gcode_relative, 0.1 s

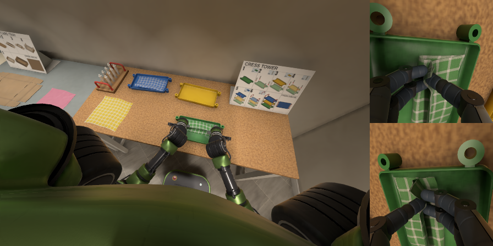R 429 -94 34, 38 0 -93, -93 2 -38, 0, tips 0 -16 142, 12 -6 143, -12 -6 143. L 442 98 34, 37 0 -93, 93 2 37, 0, tips 0 0 143, 12 -14 143, -12 -10 147. Base. Camera 93 14 775, 45 10 -89, 22 -97 0

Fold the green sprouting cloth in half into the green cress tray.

T1 G91 G1 X-0.3 Y0.4 Z-0.4 A0.2 B-0.8 C-0.4 S0.0
T2 G91 G1 X-0.6 Y0.3 Z-0.8 A0.1 B-0.7 C0.0 S0.0
